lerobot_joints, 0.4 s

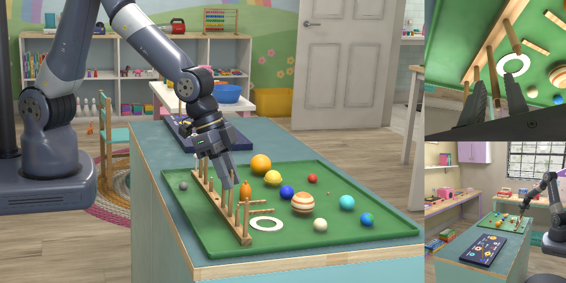R joints 42 32 94 0 28 0, 443 -349 103, 32 -29 -90, 68 74 0, 26. Torso joints 447. Base. Camera 104 -1400 523, 26 92 -29, 97 -26 3
{"j1.pos": 42.4, "j2.pos": 32.0, "j3.pos": 94.2, "j4.pos": 0.0, "j5.pos": 28.1, "j6.pos": 0.2, "grip.pos": 23, "t1.pos": 447.3, "forward.pos": 0.0, "left.pos": 0.0, "turn_left.pos": 0.0}

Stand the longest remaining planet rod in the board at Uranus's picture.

{"j1.pos": 42.4, "j2.pos": 32.0, "j3.pos": 94.1, "j4.pos": -0.1, "j5.pos": 28.2, "j6.pos": 0.2, "grip.pos": 0, "t1.pos": 447.3, "forward.pos": 0.0, "left.pos": 0.1, "turn_left.pos": 0.0}
